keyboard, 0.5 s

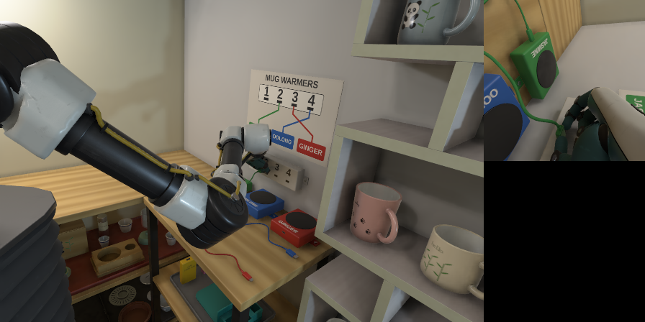R 97 348 857, 58 71 40, -60 5 80, 4, tips 19 32 106, 19 58 109, 7 46 63, -10 44 56, -22 42 51. Base. Camera 472, 3 35 94, 100 -8 0

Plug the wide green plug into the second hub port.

> a10 f1 s6 i1 q1 z3 thumb 1 -18 9 index -4 22 13
